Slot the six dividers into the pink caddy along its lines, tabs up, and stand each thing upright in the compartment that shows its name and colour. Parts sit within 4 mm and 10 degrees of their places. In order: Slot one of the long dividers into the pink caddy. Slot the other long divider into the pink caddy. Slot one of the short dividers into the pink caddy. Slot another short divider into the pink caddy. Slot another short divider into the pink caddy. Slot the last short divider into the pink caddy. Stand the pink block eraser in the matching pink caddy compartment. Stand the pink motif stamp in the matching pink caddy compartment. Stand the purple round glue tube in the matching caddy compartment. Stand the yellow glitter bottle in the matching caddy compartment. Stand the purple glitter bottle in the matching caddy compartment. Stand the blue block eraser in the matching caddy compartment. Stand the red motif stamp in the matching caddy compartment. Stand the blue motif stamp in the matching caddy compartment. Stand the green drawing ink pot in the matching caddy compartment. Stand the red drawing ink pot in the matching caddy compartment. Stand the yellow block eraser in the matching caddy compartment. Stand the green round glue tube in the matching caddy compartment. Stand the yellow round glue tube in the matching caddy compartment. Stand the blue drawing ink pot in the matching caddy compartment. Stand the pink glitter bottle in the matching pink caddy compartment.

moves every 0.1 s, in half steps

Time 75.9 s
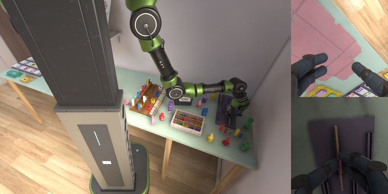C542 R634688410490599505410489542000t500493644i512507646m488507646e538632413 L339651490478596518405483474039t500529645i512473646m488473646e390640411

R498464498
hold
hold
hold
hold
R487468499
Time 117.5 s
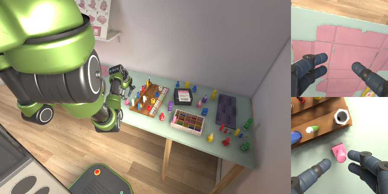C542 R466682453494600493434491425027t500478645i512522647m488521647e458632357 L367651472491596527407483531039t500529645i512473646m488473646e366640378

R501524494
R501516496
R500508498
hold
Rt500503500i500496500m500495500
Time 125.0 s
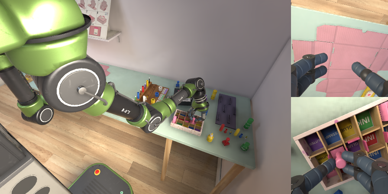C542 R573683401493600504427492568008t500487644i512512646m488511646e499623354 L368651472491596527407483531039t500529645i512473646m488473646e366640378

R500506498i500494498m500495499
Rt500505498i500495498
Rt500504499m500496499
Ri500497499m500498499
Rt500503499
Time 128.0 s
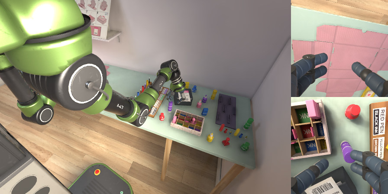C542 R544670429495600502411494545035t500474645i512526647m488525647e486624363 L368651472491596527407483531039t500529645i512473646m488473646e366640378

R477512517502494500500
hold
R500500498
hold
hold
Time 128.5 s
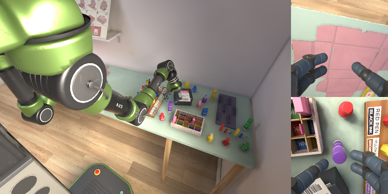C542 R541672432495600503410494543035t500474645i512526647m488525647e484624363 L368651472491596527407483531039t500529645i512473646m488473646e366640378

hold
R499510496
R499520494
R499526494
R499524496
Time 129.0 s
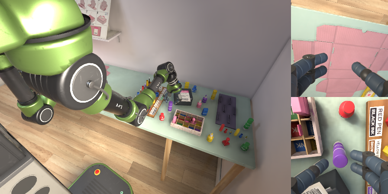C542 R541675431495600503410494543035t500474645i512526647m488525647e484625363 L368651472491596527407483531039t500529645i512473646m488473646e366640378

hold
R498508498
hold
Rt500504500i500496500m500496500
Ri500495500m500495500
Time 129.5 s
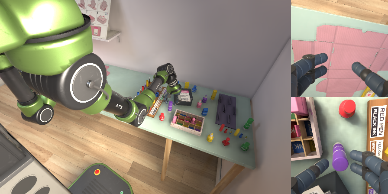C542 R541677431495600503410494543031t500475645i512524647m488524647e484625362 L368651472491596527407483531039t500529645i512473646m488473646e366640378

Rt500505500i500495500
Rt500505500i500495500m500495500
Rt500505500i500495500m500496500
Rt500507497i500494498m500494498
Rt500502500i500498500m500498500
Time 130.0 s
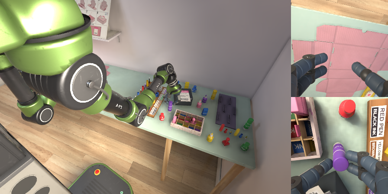C542 R541677431495600503410494543019t500482645i512517646m488518646e484625362 L368651472491596527407483531039t500529645i512473646m488473646e366640378

Rt500506498i500495498m500495498
Rt500512496i500491497m500491497
Rt500516494i500488496m500487496
R500496498t500513495i500490497m500489497
R500484498t500512496
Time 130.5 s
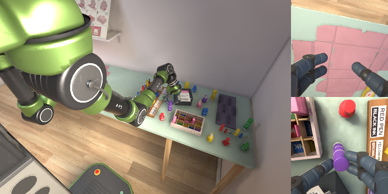C542 R541677431495600503410494543017t500483644i512517646m488517646e484625362 L368651472491596527407483531039t500529645i512473646m488473646e366640378

R500468498t500510496i500491497m500490497
R500458498t500509497i500492498m500491497
R500458498t500508497i500493498m500492497
R500468498t500507498i500494498m500493498
Rt500506498
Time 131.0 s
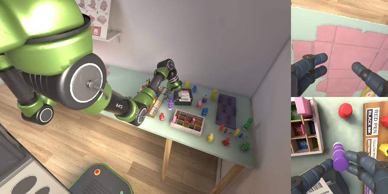C542 R541670431495600503410494543017t500483645i512517646m488517646e484624363 L368651472491596527407483531039t500529645i512473646m488473646e366640378

Ri500495498m500494498
Rt500506498
Rt500505498m500495498
Ri500496499
hold
R501494496t500508497i500495498m500493498
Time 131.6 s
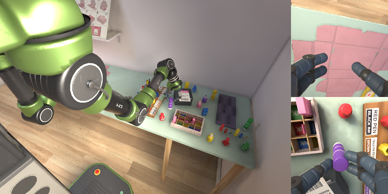C542 R541669431495600503410494543018t500482645i512517646m488517646e484624363 L368651472491596527407483531039t500529645i512473646m488473646e366640378

R509476488t500509497i500494498
R522454472i500493498m500492498
R544446449t500509497m500492497
R564452428
R569468423
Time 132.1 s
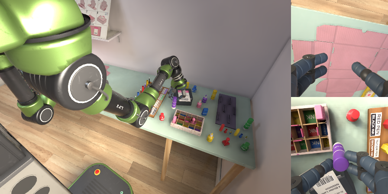C542 R547662425495600503410494543017t500483645i512517646m488517646e487625360 L367651472491596527407483531039t500529645i512473646m488473646e366640378

R565482426
R565494424
R568504421
R564518428500500500500t500508498i500494498m500493498
R549530444
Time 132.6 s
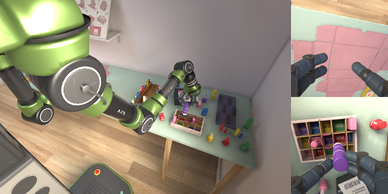C542 R561661409494600503410494543017t500483645i512516646m488517646e491627354 L368651472491596527407483531039t500529645i512473646m488473646e366640378

R529528465
hold
Rt500506498i500495498m500494498
hold
Rt500505498i500496498m500495498
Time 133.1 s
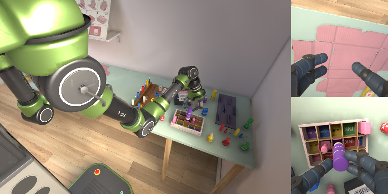C542 R565665405494600503410494543017t500482645i512517646m488517646e492627351 L368651472491596527407483531039t500529645i512473646m488473646e367640378

Ri500496499
hold
R500498500498500500500t500507498i500495499m500494498
R500506500t500508497i500494498m500493498
R500518500
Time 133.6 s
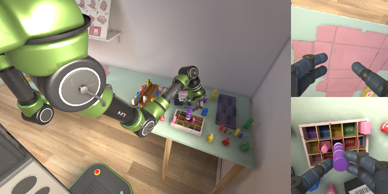C542 R565665405494600502410494543018t500482645i512517646m488517646e492627352 L368651472491596527407483531039t500529645i512473646m488473646e367640378

R500532498
R500542498
R498542498
R498536498
R498526498
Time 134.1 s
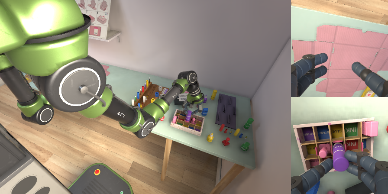C542 R565673405494600502410494543017t500483645i512517646m488518646e492628351 L368651472491596527407483531039t500529645i512473646m488473646e366640378

R500516498
R500508498
R500504498
hold
hold
Rt500506498i500495498m500494498
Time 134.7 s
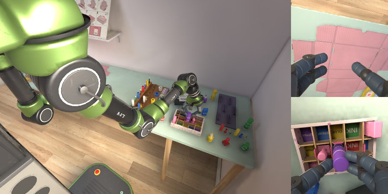C542 R565675405494600502410494543018t500482645i512517646m488518646e491628351 L368651472491596527407483531039t500529645i512473646m488473646e366640378

Rt500502500i500498500m500498500
Rt500499500i500501500m500501500
Rt500498500i500502500m500502500
Rt500497500i500503500m500503500
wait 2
Rt500499500i500502500
Rt500498500m500501500
hold
Ri500501500
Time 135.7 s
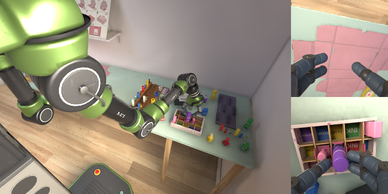C542 R565675405494600502410494543027t500477645i512521646m488522646e491628351 L368651472491596527407483531039t500529645i512473646m488473646e367640378

hold
hold
R498474500
R501454496t500503500i500497500m500497500
R514446480500504500500t500506499i500495499m500495499
R531454458500510500500t500502500i500497500m500497500
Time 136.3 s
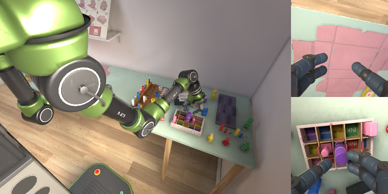C542 R566669403494600502410494544021t500481645i512519646m488519646e492628351 L368651472491596527407483531039t500529645i512473646m488473646e367640378

R556472432500516502500t500507497i500494498m500494498
R572488412500522502500t500516494i500487496m500487496
R572500410502522502500t500502500i500498500m500498500
R567506415502520502500t500494503i500504502m500505502
R569516415502520502500i500508503m500508503
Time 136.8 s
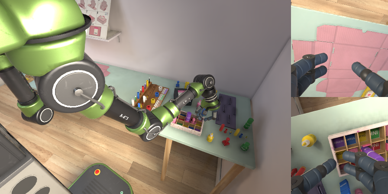C542 R580668387493600504417492556014t500484644i512515646m488515646e498626346 L368651472491596527407483531039t500529645i512473646m488473646e367640378

R574526409502520502500
R566546419502518500500
R547556438500514500500
R527546463
hold
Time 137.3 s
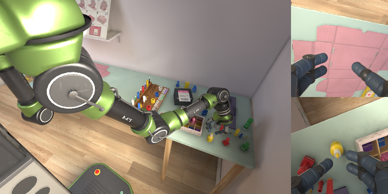C542 R591677374493600506424491564020t500481645i512518647m488518647e505624342 L368651472491596527407483531039t500529645i512473646m488473646e367640378

hold
hold
hold
hold
R500514498
R499530496
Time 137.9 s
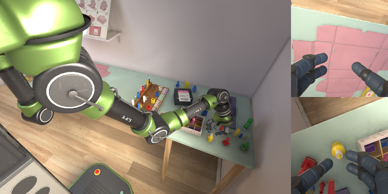C542 R592678373493600506424491564020t500481645i512518647m488518647e505624342 L368651472491596527407483531039t500529645i512473646m488473646e367640378

R499540496
R500538498
R500524498
hold
R498502498
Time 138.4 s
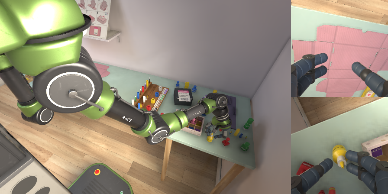C542 R592684373493600506424491564020t500481645i512518647m488518647e505624342 L368651472491596527407483531039t500529645i512473646m488473646e367640378

Rt500504500i500495500m500495500
Rt500505500
Ri500494500m500494500
Rt500505500i500495500m500495500
Rt500507498i500494498m500494498
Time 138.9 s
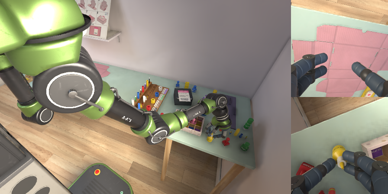C542 R592685373493600506424491564010t500486645i512513647m488513647e505624342 L368651472491596527407483531039t500529645i512473646m488473646e367640378

Rt500503500i500498500m500498500
R498496498t500504498i500496498m500495498
R498484498t500507497i500494498m500494498
R498468500t500506497
R498458500
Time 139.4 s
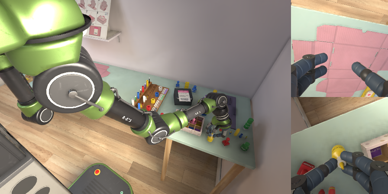C542 R592683373493600506424491564003t500489644i512510646m488510646e505624342 L368651472491596527407483531039t500529645i512473646m488473646e367640378

R498456500
R498468498
hold
R500492498
hold
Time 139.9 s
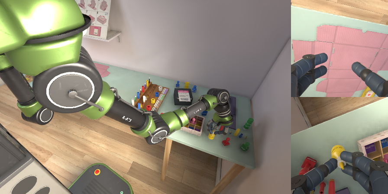C542 R592677373493600506424491564003t500489644i512510646m488510646e505624342 L368651472491596527407483531039t500529645i512473646m488473646e367640378

hold
hold
R491478514502496500500
R483460535502490500500
R473454560502482502500
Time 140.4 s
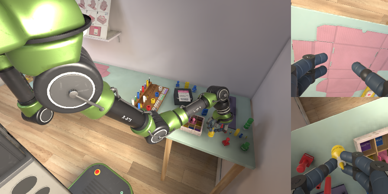C542 R590674376493600506422491562003t500489644i512510646m488509646e505624342 L368651472491596527407483531039t500529645i512473646m488473646e367640378

R464462578501476504500
R460476587501472504500
R460488587501472504500
R464504578502476502500
R470516564502480502500
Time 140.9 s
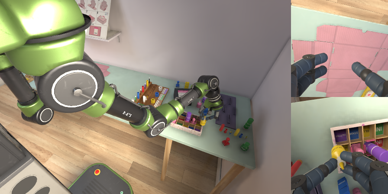C542 R583671393490599505412489546003t500489644i512510646m488509646e503623349 L368651472491596527407483531039t500529645i512473646m488473646e367640378

R480516539
hold
R495502505
hold
hold
hold
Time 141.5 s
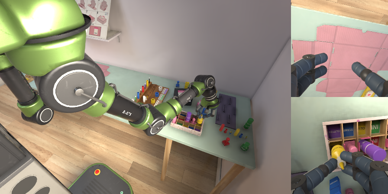C542 R581673397489599505410488543003t500489644i512510646m488509646e502623350 L368651472491596527407483531039t500529645i512473646m488473646e366640378

R500498498
R502500498502498502500
R502510498
R502524498
R500538498500500500500
R500544498
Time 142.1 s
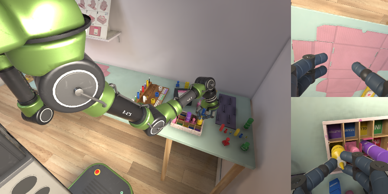C542 R582676397488599506410487542003t500489644i512510646m488509646e502623350 L368651472491596527407483531039t500529645i512473646m488473646e366640378

R498540498
R498530498
R498520498
R498512498
R498506498
